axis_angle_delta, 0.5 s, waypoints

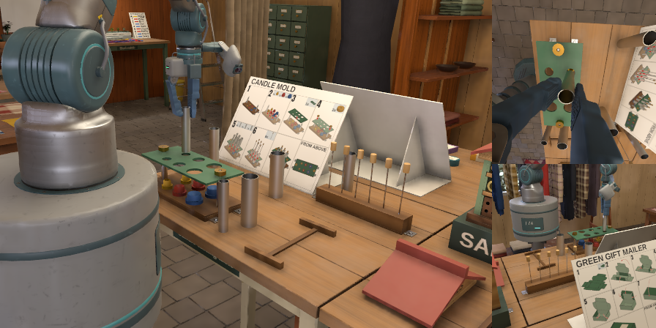R 334 461 219, 0 -1 -100, 98 17 0, 23. Base. Camera 60 -791 522, 31 89 -33, 95 -32 3

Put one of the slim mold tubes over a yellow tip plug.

position: 0.0 0.2 -0.6; rotation: 0.21 -0.16 -0.96 0.5; gripper: 0.1
base: 0.0 0.1 0.0
